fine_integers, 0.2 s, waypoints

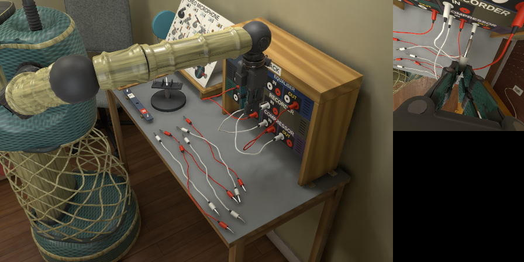R 831 -230 1106, -1 1 -100, 62 -78 -1, 13. Camera 834 -1209 1827, -13 75 -65, 99 15 -3
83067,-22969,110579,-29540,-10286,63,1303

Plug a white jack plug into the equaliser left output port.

87236,-22507,110934,-29552,-10539,-59,25
